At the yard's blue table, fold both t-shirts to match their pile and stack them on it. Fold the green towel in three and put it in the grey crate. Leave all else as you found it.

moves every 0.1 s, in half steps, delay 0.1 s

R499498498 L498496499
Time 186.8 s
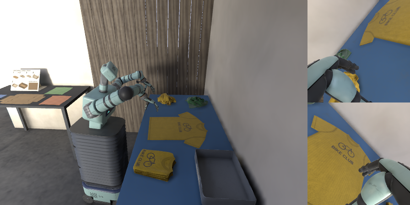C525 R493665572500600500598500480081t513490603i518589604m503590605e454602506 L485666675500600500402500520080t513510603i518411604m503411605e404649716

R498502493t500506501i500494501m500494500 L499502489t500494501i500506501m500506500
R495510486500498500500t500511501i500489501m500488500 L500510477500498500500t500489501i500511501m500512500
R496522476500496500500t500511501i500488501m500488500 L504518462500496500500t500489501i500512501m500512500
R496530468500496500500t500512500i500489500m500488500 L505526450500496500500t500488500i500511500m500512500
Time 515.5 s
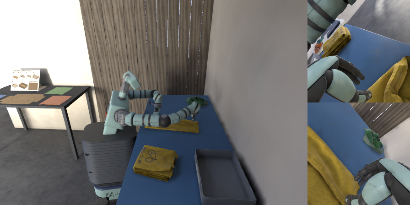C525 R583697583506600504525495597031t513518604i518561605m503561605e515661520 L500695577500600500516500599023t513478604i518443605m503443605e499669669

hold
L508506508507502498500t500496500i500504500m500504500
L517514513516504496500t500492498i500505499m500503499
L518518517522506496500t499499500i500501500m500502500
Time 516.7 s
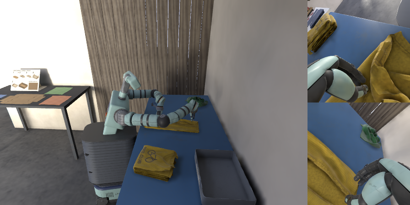C525 R579692577502600501535499594031t513518604i518561605m503561605e512656512 L506704583504599517520483597005t513468603i518451604m503448605e499668669

R472484472500514500500 L499496533
R469486471500514500500 L497496541
R469486471499514502500 L496496545
R468486473499514502500 L496496545
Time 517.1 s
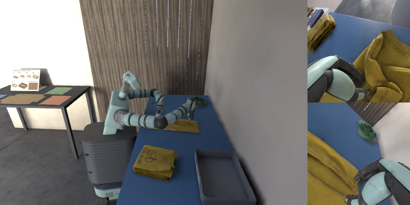C525 R573689570501600500545500589031t513518604i518561605m503561605e507653502 L506704590504599517520483597014t512474605i518447605m503447606e497669676

R470488473500514500500 L496496545
R470490473500512500500 L496496545
R469488477500512500500 L495498542e485510533
R471488478499514502500 L493498542e483510533
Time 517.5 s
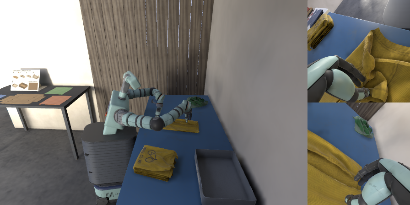C525 R566687563501600500555499583031t513518604i518561605m503561605e501651494 L506704601504599516520483597014t512474605i518447605m503447606e494669685

R471490478499514502500 L492498544e480506534
R469490477500514500500 L494498544
R468492479500514500500 L495498542
R467492477500516500500 L499496541500498500500
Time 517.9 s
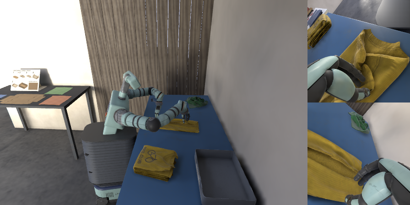C525 R561685559500600500563500578031t513518604i518561605m503561605e494648487 L505704609504599516520483597014t512474605i518447605m503447606e490670693

R463494475500516500500 L504490540500492500500
R457496474499516502500 L505472541498484501500
R455496473499518502500 L506456539496478501500
R465496478500516500500 L504456530498482501500
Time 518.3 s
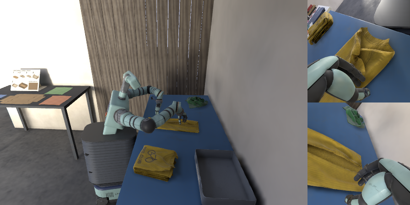C525 R553685553501600500572499570031t513518604i518561605m503561605e486646481 L506703618503599516515484597014t512474605i518447605m503447606e484668701

R475498485500510500500 L501464521498488501500
R486498492499504502500 L501480511498492499500
hold
hold
